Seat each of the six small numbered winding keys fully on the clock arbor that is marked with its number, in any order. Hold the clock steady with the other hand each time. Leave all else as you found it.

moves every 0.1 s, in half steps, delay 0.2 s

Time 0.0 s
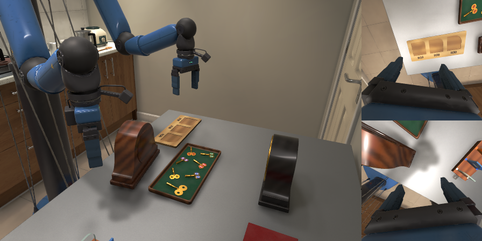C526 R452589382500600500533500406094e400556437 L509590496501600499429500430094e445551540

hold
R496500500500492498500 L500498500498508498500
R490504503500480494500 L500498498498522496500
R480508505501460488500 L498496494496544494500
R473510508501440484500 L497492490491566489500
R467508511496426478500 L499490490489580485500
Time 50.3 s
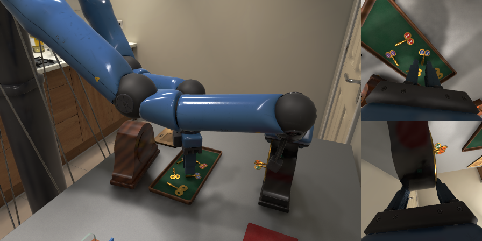C526 R572589399530564570408501539067e479553383 L510619406500600500517500401021e458561467

L502520496
L502524498
L502520500
L500514500500502500484
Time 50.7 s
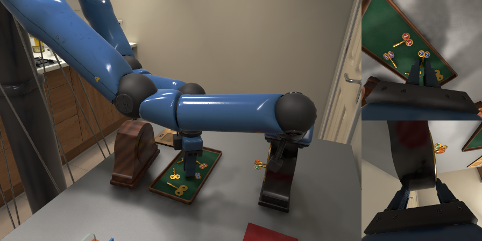C526 R572589399530564570408501539067e479553383 L510621406500600500517500401016e459561466

hold
hold
hold
L500500500500498500500
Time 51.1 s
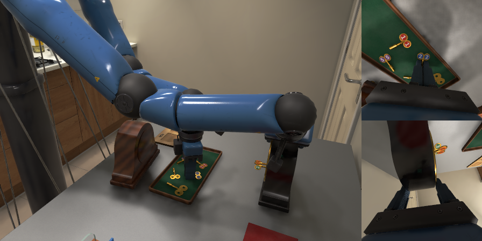C526 R572589399530564570408501539067e479552383 L511624405500600500516500401006e459560466

L500494500500496500500
L500486500500490500500
L500484498500462500500
L500488496500430500500
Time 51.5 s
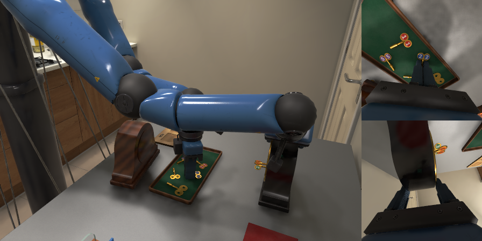C526 R572589399530564570408501539067e479553383 L511624405500600500518500402006e459561466

L502494496500408500500
L502498498500400500500
L502504498500416500500
L504510498500438500500
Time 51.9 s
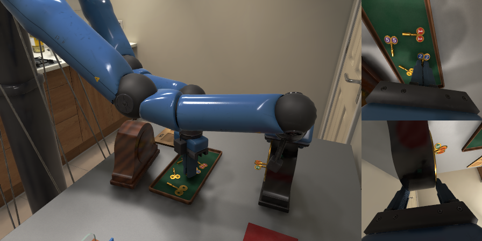C526 R572589399530564570408501539067e479553383 L511622405500600500568500427006e459560466

L502514500500466500500
L500514500500490500510
hold
hold
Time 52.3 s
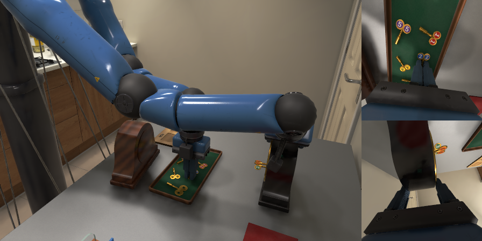C526 R572589399530564570408501539067e479553383 L511624405500600500591500458006e459560465

hold
hold
L500492500498500500500
L500484500492500503523
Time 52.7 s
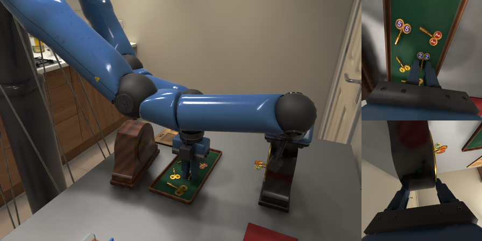C526 R572589399530564570408501539067e479553383 L511625405500600500591500458016e459560465

L502478504475500512500
L502474506457500521500
L505472510436500529500
L505472512422500536500
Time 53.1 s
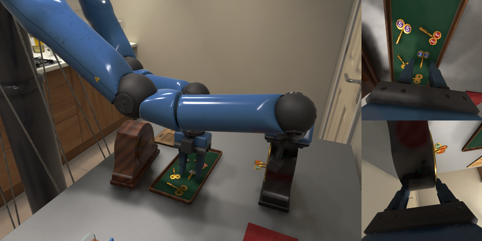C526 R572589399530564571408501539067e479553383 L511621405494599487591500458039e459562469

L505480512426500534500
L507488510438500529500
L504502506459500519500
L502514504479498510500
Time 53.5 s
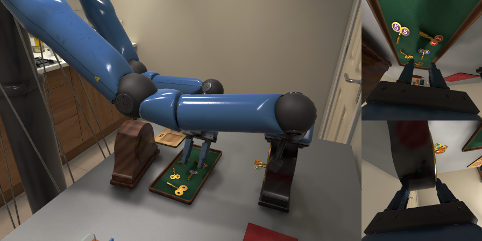C526 R572589399530564570408501539067e479553383 L512616407472575440591500458039e461569485

L500516502
L500512500
hold
hold
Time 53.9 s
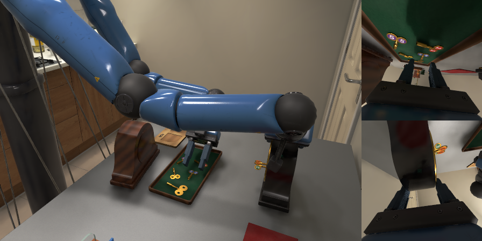C526 R572589399530564570408501539067e479553383 L513618408468563429591500459039e463569488

hold
L498508500500502500500
L498516500
L498516500
L498514500
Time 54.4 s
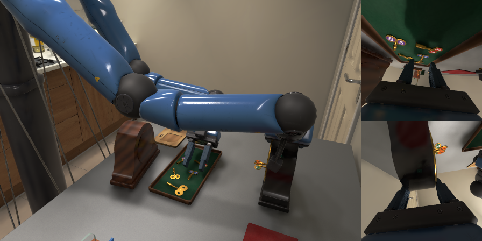C526 R572589399530564570408501539067e479553383 L513619408467563429591500458039e463569488

L500508500
hold
hold
L500502500500502500486
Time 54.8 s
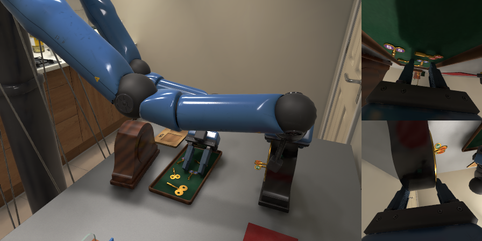C526 R572589399530564570408501539067e479552383 L512622408467563429591500458039e464569488

hold
hold
hold
hold
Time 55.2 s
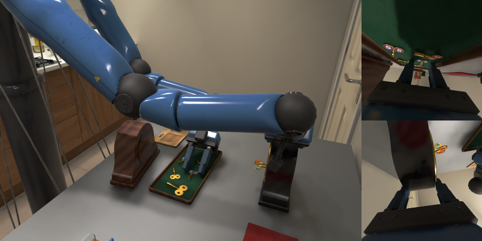C526 R572589399530564570408501539067e479552383 L513622408467562429590500457034e464568488

hold
L498500500502500500494
L498490500
L500478500500500500500
L500470500
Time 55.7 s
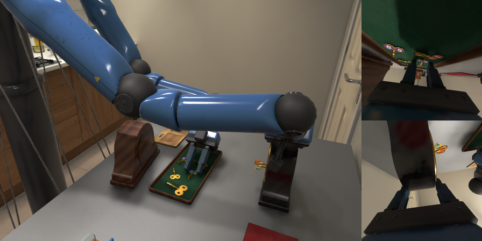C526 R572589399530564570408501539067e479553383 L512622408467563430590500457029e464568488

L500472500
L500484500
L500494500
hold
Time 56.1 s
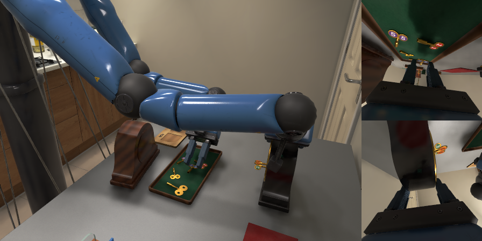C526 R572589399530564570408501539067e479553383 L512616408467563430590500457029e463569488

hold
L510488499498488506490
L524474500497472514500
L544462501494450525500
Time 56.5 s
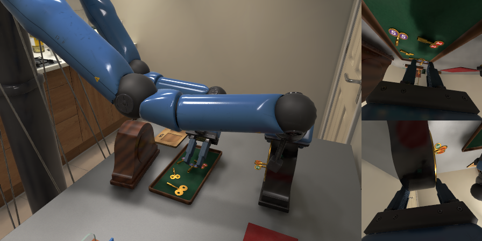C526 R572589399530564570408501539067e479553383 L513615408467563429591501458029e463569488

L560452501490432533500
L571454505489424537500
L577462506489420539500
L577472508489418541500
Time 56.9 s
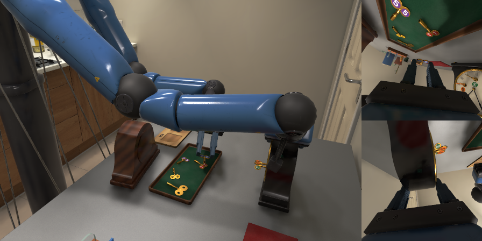C526 R572589399530564570408501539067e479553383 L524606408488554417598519499029e460572492

L575478508489416543500
L575490510489416541500
L575502510491420539500
L571508507492434533500
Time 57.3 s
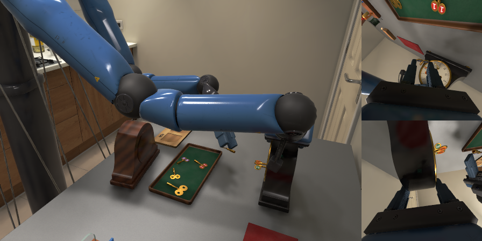C526 R572589399530564570408501539067e479553383 L541601410526549417570550551029e455575495

L564510499494450523500
L554508494497470512500
L539504489500488506500
L523502490
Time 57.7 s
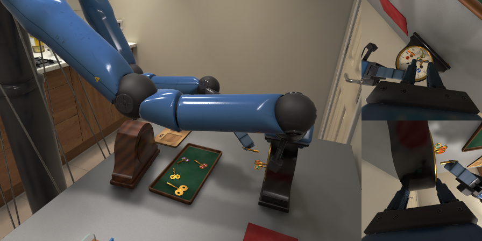C526 R572589399530564570408501539067e479553383 L556602411549553431529565570029e456574492

L512500495
L504500498
L502500500
hold
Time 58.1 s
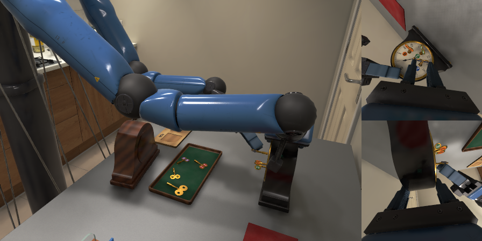C526 R572589399530564570408501539067e479553383 L560603410550554432526565571029e461570489

hold
L502500498
L504500496
L506500496
L506500498
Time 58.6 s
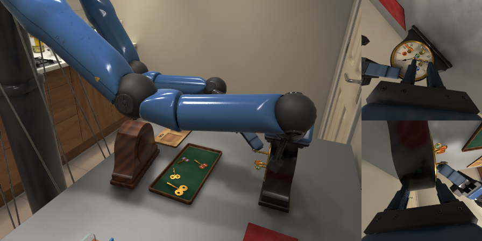C526 R572589399530564570408501539067e479553383 L561603410550554432526565571029e462570489

L506500498
L504500498
hold
hold
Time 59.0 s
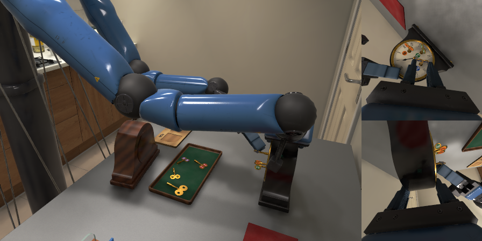C526 R572589399530564570408501539067e479553383 L562603409550554432526565571029e463569488

L502500500
L504500498
L506500498
L508498497
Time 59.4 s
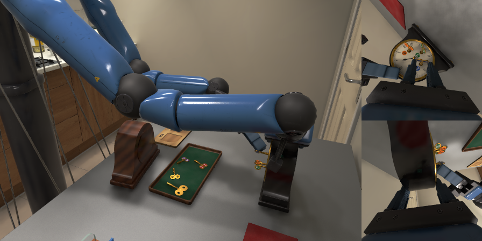C526 R572589399530564570408501539067e479553383 L562603409550554432527565571029e463569488

L510498497
L510500495500498498500
L508500495
L506500498
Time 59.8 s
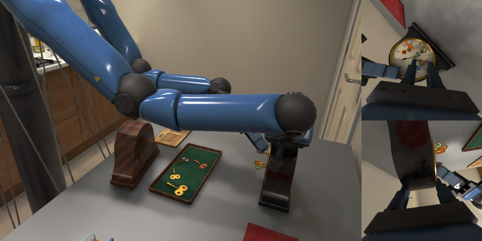C526 R572589399530564570408501539067e479552383 L564603408550554432527565571029e465568487

hold
hold
L504498498500500500510
L504498498500498500508
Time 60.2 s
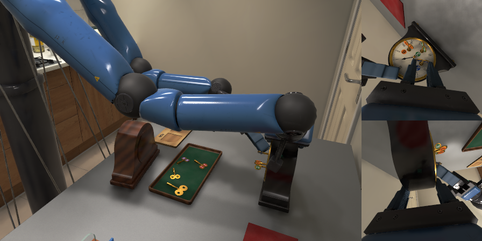C526 R572589398530564570408501539067e479552383 L564603408550554432527565571029e465567487

hold
hold
hold
hold
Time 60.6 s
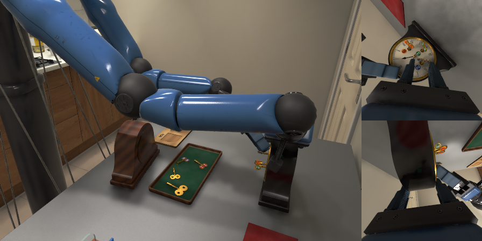C526 R572589398530564570408501539067e479552383 L565602408551554433526565572038e465567487

R496504500500500502519 L498502502
L490502505
L477502510500502500500
L459500515
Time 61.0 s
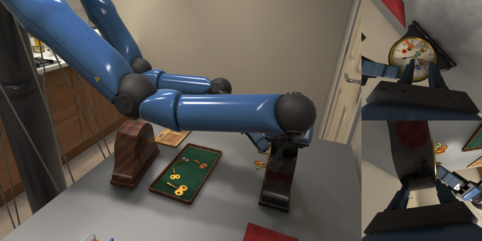C526 R572589399530564570408501539067e479553383 L564603408551554433526565572037e465567487

L443500518502510496500
L433502517503526488500
R500492500 L429504515502544480484
R500480502 L425506510504562474500
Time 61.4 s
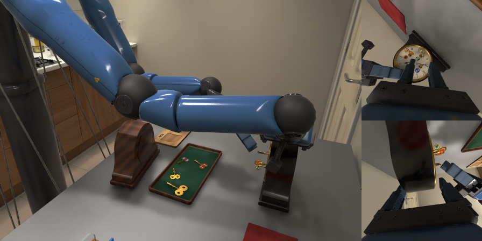C526 R572590398530564571408500539086e479553383 L554603411548553430532563570037e458573491

R500464502 L424508508506576469500
R500450500 L424508508507580465500
R500448500 L422508508507582465500
R500458500 L421510510507584465500
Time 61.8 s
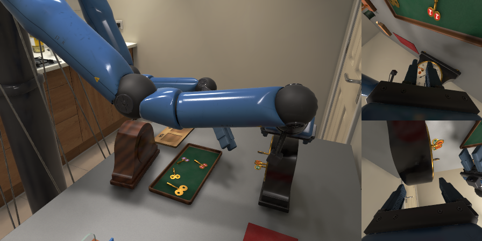C526 R572584399530565570408500539086e479553383 L538604414520549415574549546021e453576497

R500474500 L423510512505582465500
R500488500 L423512516506582467500
L423512518508582467500
L425514520507582465500
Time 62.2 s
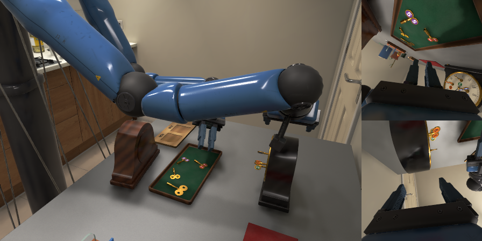C526 R572576399530565570408500539086e480552383 L520607416481553418597525494021e457574496

L433516519508576469500
L445520516506562475500
L463522511505544482500
L481524507503524490500
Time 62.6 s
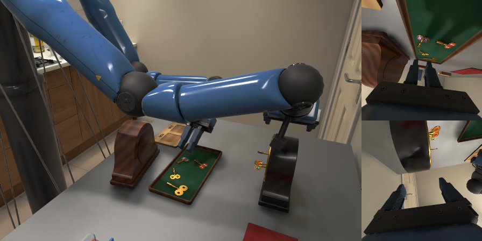C526 R572576399530564570408500539086e480551383 L505611420454566440581504442021e461571492

L492522505500510496500
L498516502
hold
L500502500
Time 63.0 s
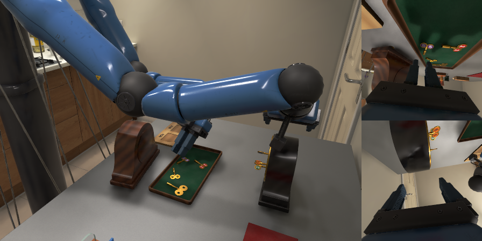C526 R572576399530564570408500539086e480551383 L501616422449570449570499429021e461571490

hold
hold
hold
L502506500502500500493
L502512500502502500500
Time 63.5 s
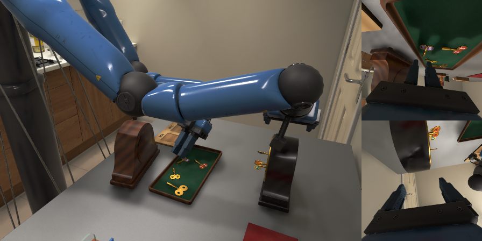C526 R572576399530564571408500539086e480551383 L501616422449570449571499429021e461571490

L502518500500502500500
L502522500
L502518500
L500512500500500500487
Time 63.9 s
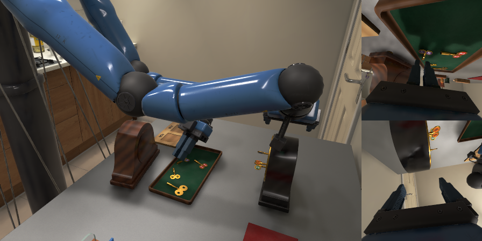C526 R572576399530564570408500539086e480551383 L502620422449570450570500428014e462570489

hold
hold
hold
hold
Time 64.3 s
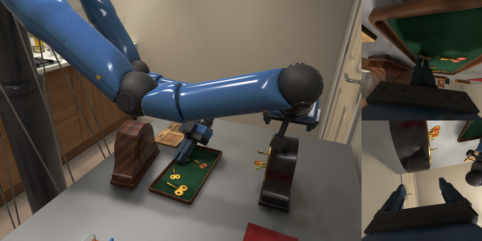C526 R572576399530564570408500539086e480551383 L502622422449570450570500428006e463570489

L500496500
L502490502500494500500
L512486505500472500500
L521488510500452500500
L519498511498454500500
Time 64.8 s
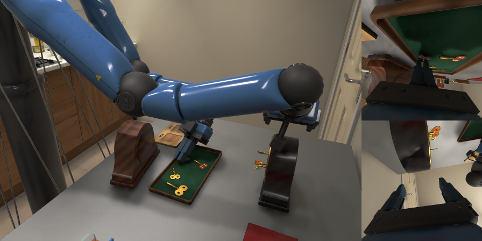C526 R572576399530564571408500539086e480551383 L502621422450570449571500430006e462570490

L517508509498464500500
L510514505500480500500
L504514500500494500510
L500508498
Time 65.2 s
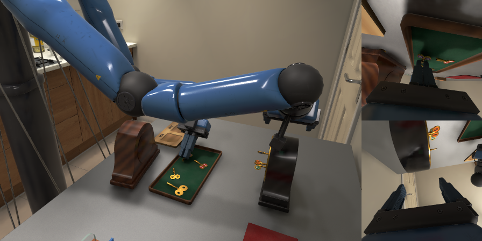C526 R572576399530564570408500539086e480551383 L506620424468569435590500456006e453576496

hold
hold
hold
hold
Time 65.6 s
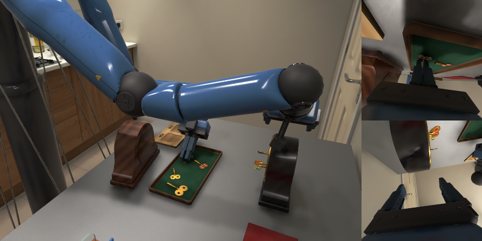C526 R572576399530564570408500539086e480551383 L507622424470569434591500459008e452576497

L500498500
L500490504
L503480508498500500523
L507472518492500503500
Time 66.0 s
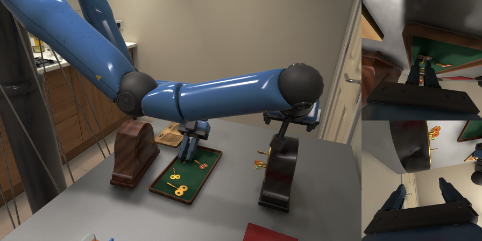C526 R572576399530564571408500539086e480551383 L507622424470569435591500458016e452576497

L510472525488500505500
L510488521490500505500
L507504516494500502500
L505510508496500502500
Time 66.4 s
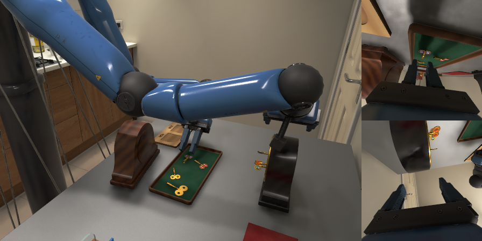C526 R572576399530564571408500539086e480551383 L509616428469565430591500459033e453577499

L500510502
hold
L498502500
hold
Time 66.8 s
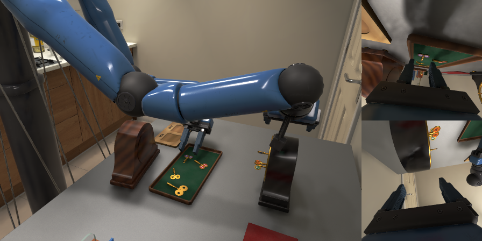C526 R572576399530564570408500539086e480551383 L509618430468563429591500459039e454576500

hold
L500508498
L500514498
L500514498
L500518500502500498500
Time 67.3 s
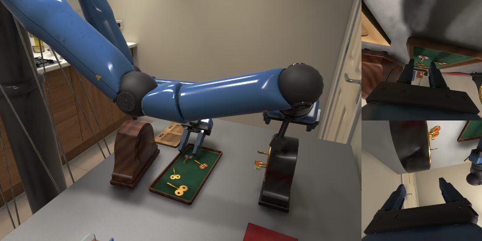C526 R572576399530564570408500539086e480551383 L509620429468563429591500459039e454576499

L500520500502500498485
hold
hold
hold
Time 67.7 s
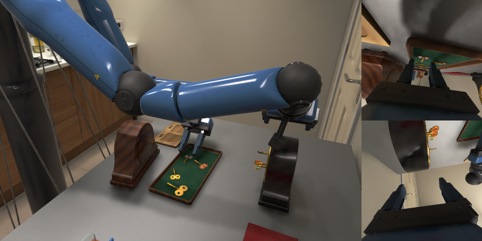C526 R571576399530564570408500539086e480551383 L509620429467562429591501458039e455576499

hold
hold
L502512498
L502500498
L502488498
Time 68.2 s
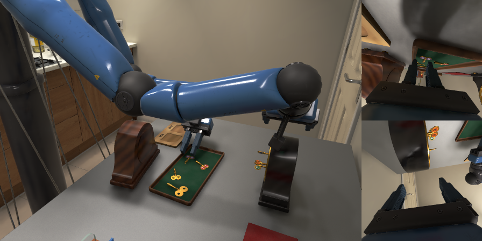C526 R571576399530564570408500539086e480551383 L509620429467562429591501458025e455576499

L502476500
L498476500
hold
hold
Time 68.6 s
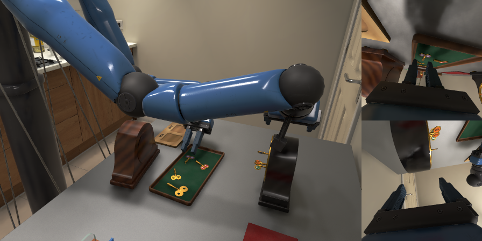C526 R572576399530564571408500539086e480552383 L510617429468563429591500458024e454576499

hold
L502500502
L502502502500500500515
L500508502500498500500
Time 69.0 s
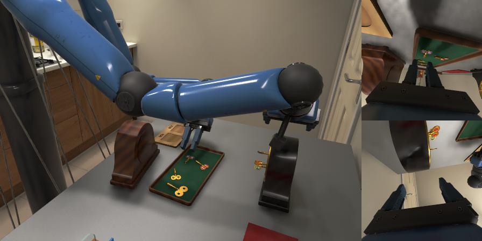C526 R572576399530564570408500539086e480551383 L509616429468563429591500459024e454576499

L498512502
L498512502
L500508500
hold
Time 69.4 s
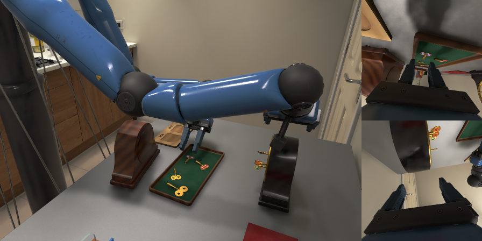C526 R572576399530564571408500539086e480551383 L509617430468563429591500459039e453576500

hold
hold
hold
L502506498500502500500
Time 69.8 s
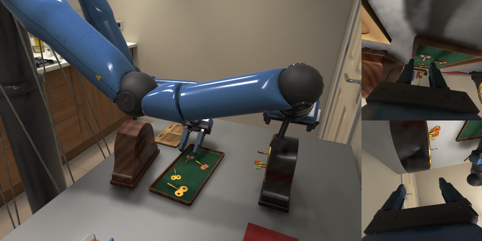C526 R572576399530564570408500539086e480551383 L510618429469563429591500459039e453576500

L504514494500504500500
L504516494
L504518496500502500500
L502518498500502500485
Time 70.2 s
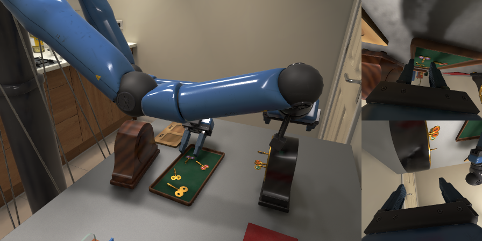C526 R572576399530564570408500539086e480551383 L510620429467563429591500458040e455576499

hold
hold
hold
hold
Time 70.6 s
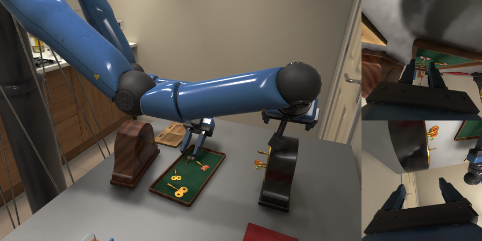C526 R571576399530564570408500539086e480551383 L510620428465561429590501456028e457574498

hold
L502512500
L502500500
L502488498
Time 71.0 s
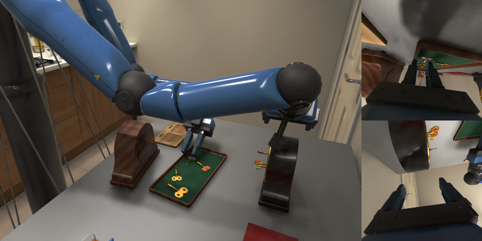C526 R571576399530564570408500539086e480551383 L510620428465561429590501456026e457575498

L502474498
L498476502
hold
hold
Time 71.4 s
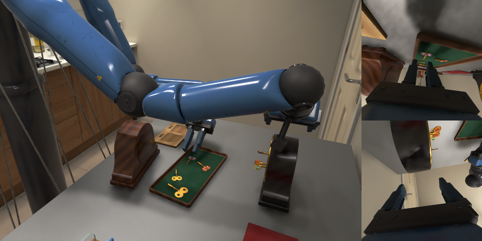C526 R573576399530564571408500539086e480551383 L511616428466563430590500457025e456575498

hold
hold
L502506502500500500514
L502510502
